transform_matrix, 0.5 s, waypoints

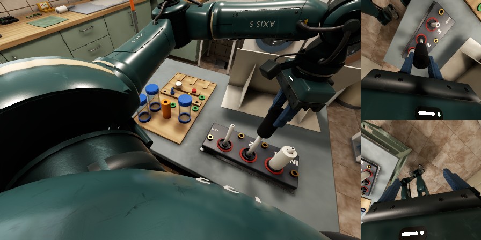R 327 -336 294, 1 -1 -100, -38 -92 1, 110. L 426 97 240, -1 1 -100, 73 69 0, 35. Base. Head 50 49. Camera 80 59 518, 42 50 -76, 76 -65 0
right matrix: 0.924 -0.383 0.011 0.327 -0.383 -0.924 -0.012 -0.336 0.014 0.007 -1.000 0.294; gripper: 0.110
left matrix: -0.685 0.728 -0.008 0.426 0.728 0.685 0.011 0.097 0.014 0.002 -1.000 0.240; gripper: 0.035
base: 0.000 0.000 0.000
head: 0.865 0.859

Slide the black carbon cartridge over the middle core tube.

right matrix: 0.924 -0.383 0.011 0.327 -0.383 -0.924 -0.011 -0.336 0.014 0.006 -1.000 0.294
left matrix: -0.686 0.728 -0.003 0.428 0.728 0.686 0.008 0.098 0.008 0.003 -1.000 0.173; gripper: 0.033
head: 0.863 0.859
